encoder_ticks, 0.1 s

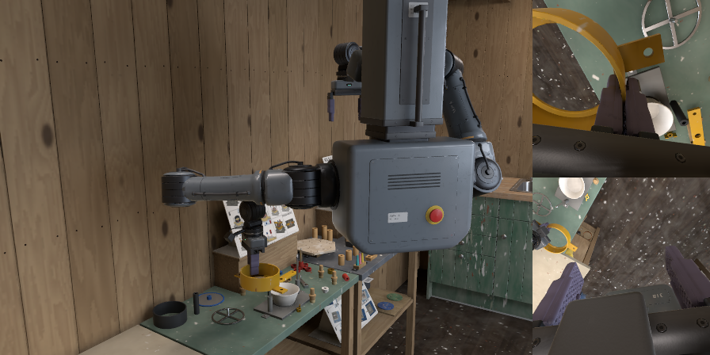R joints 157 -1 -141 69 80 104 -63, 392 5 693, 0 0 -100, 0 -100 0, 94. L joints 84 73 -95 129 -84 -8 68, 337 343 198, 0 1 -100, 98 22 0, 7. Torso joints 756. Base. Camera -1065 506 774, 97 -15 -18, -16 -99 -2
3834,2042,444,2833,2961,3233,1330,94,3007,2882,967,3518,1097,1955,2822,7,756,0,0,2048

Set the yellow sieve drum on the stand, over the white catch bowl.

3834,2042,443,2833,2963,3232,1330,94,3067,2823,914,3500,1106,1973,2755,0,756,0,0,2048
